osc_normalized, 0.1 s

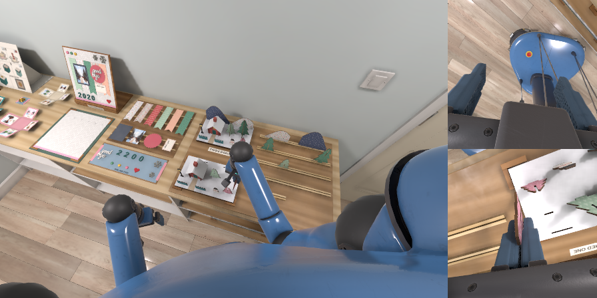R 406 -144 148, 1 0 -100, 61 79 0, 7. L 299 232 156, 0 0 -100, 0 -100 0, 94. Base. Camera 98 -15 898, 53 -12 -84, -22 -98 0

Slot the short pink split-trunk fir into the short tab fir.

[0.013, 0.067, -0.017, -0.007, 0.001, 0.061, 1.00, 0.000, 0.000, 0.000, 0.000, 0.000, 0.000, -1.00, 0.000, 0.000, 0.000]
